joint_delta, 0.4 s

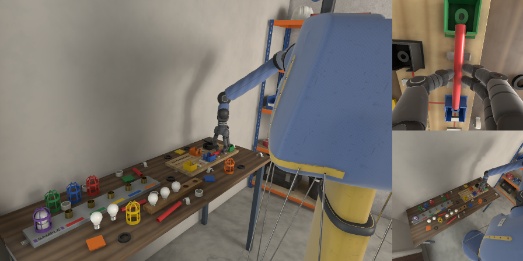R joints 55 89 -93 106 -53 -11 -50, 433 -697 50, 0 0 -100, -89 45 0, 15, tips 0 -19 176, 15 19 177, -15 19 177. Torso joints 911. Base. Camera 239 964 744, 21 -92 -32, -97 -23 5

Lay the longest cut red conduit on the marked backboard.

R497498499497504499499485t500506498i500496499m500495499 B500500500
